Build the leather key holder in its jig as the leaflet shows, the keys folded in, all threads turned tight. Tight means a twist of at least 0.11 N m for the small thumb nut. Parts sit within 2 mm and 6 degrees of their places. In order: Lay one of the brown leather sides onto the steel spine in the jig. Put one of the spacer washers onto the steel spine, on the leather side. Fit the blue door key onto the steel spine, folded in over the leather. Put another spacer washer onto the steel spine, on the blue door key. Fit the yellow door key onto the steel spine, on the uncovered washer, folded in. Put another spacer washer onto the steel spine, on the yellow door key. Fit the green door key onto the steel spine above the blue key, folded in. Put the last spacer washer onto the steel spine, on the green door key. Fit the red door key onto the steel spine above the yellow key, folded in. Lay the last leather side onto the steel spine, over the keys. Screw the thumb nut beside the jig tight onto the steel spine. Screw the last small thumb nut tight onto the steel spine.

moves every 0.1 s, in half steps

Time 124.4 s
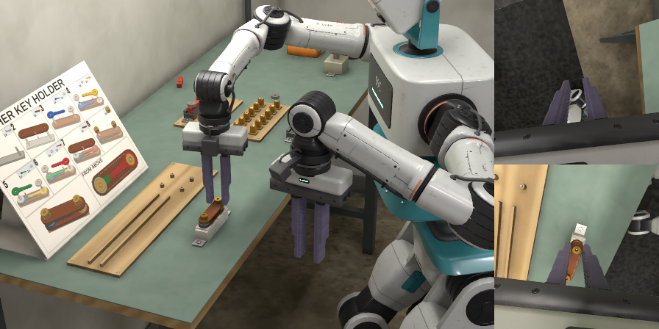C528 R475731633500600500597500475023e505657701 L518706542500600500414500551025e580669513

R500500500500392500500
R500500500501392498500e500504500
R500500500501394498500
R500500500500394500500
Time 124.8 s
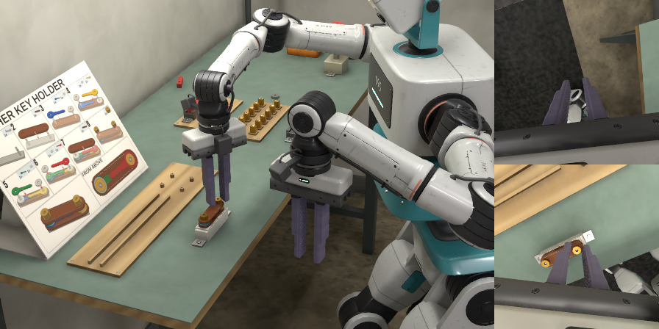C528 R475731633500600500579500562023e505659702 L518706542500600500414500551025e580669513

R500502500500392500500
R500500500500392500500
R500500500500394500500
R500500500500394500500
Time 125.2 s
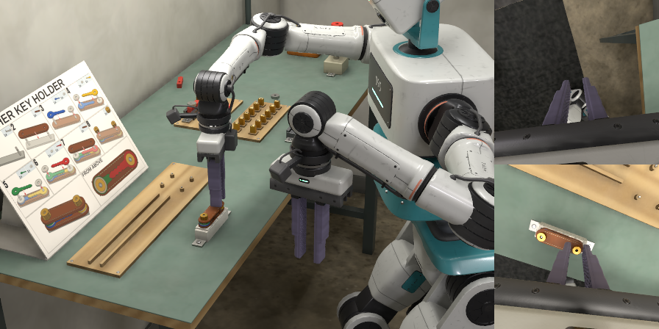C528 R475731633500600500509500600023e504662702 L518706542500600500414500551025e580669513

R500500500500394500500
R500500500500394500500
R500500500500400500477
R500500500500438500500
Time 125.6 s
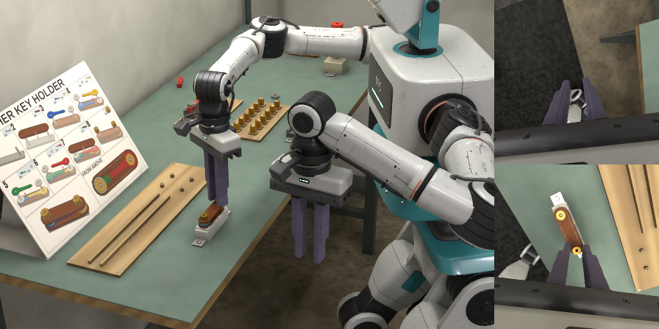C528 R475731633500600500439500579023e504664702 L518706542500600500414500551025e580669513

R500500500500478500500
hold
hold
hold
R500500500500508500500
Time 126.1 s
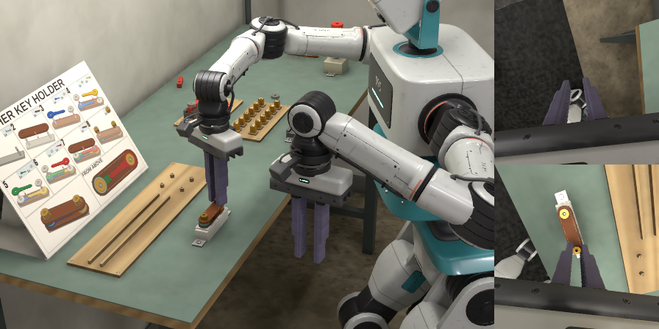C528 R475731633500600500435500576015e504664702 L518706542500600500414500551025e580669513

R500500500500546500500
R500500500500588500500e501488496
R500500500500606500500
R500500500500608500500
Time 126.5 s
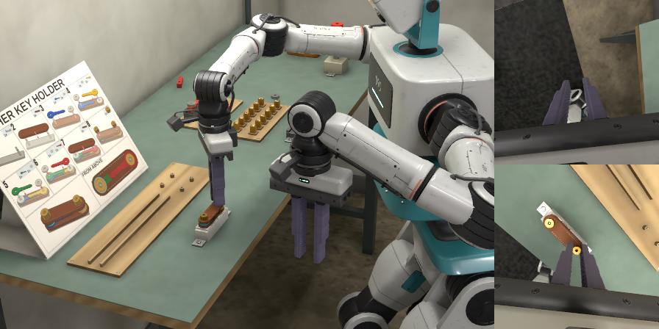C528 R475731633500600500475500597015e504662702 L518706542500600500414500551025e580669513

R500500500500608500500
R500500500500610500500
R500500500500610500500
R500500500501608498500
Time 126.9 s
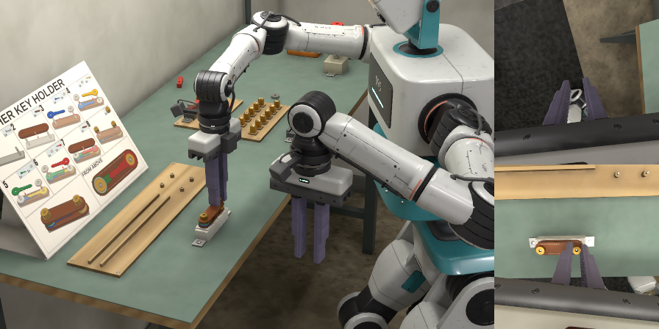C528 R475731633500600500563500578015e504661702 L518706542500600500414500551025e580669513

R500500500501608498500e503488495
R500500500500610500500
R500500500500610500500
R500500500500608500500
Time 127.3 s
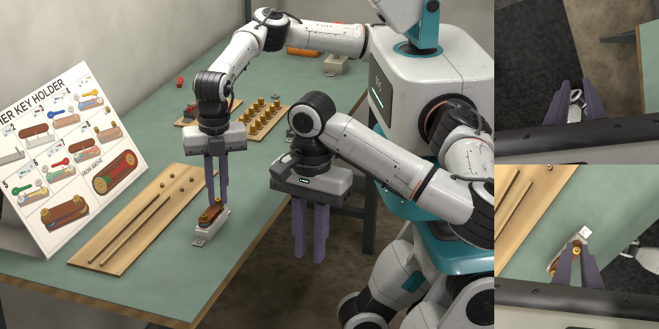C528 R475731633500600500600500506015e505658701 L518706542500600500414500551025e580669513

R500500500500608500500
R500500500502610501500e505484496
R500500500502610501500
R500500500499608502500
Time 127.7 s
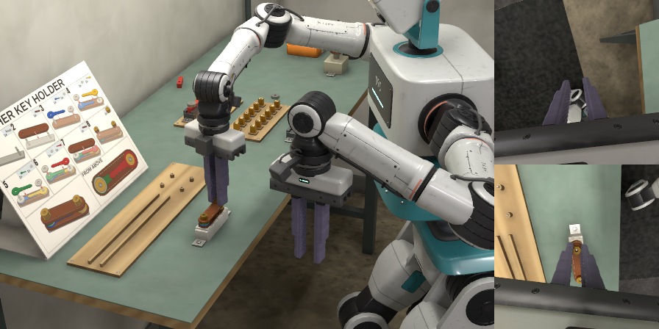C528 R475731633500600500571500430015e505656701 L518706542500600500414500551025e580669513

R500500500500608500500
R500500500500610500500
R500500500500610500500e506480492
R500500500500608500500
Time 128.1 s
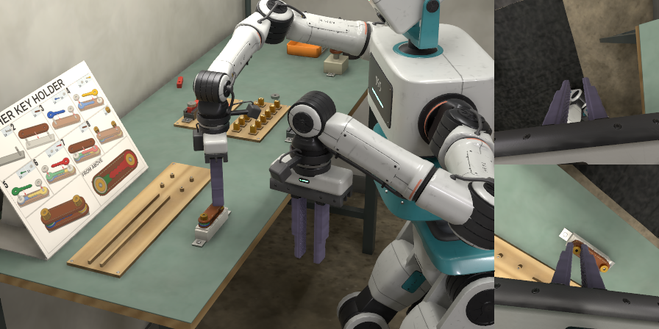C528 R475731633500600500497500400015e506652700 L518706542500600500414500551025e580669513

R500500500500608500500
R500500500500608500500
R500500500500610500500
R500500500500610500500
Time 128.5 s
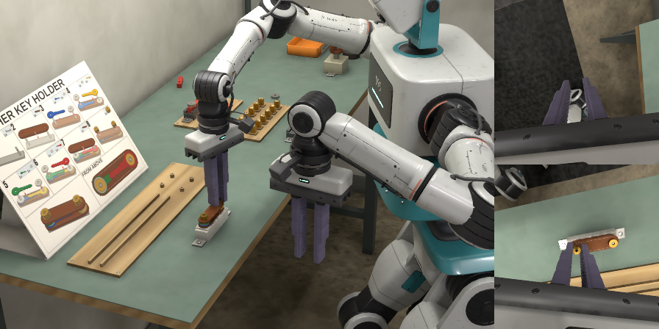C528 R475732633500600500424500435015e508649699 L518706542500600500414500551025e580669513

R500500500500608500500
R500500500500600500500
R500500500500564500500
hold
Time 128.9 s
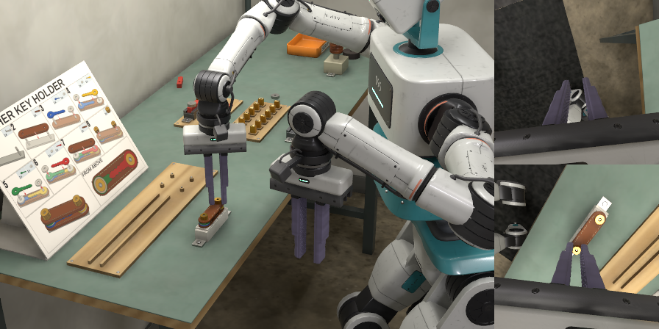C528 R475732633500600500400500498015e509646697 L518706542500600500414500551025e580669513

hold
hold
R500500500500500500510
R500500500500500500508
hold
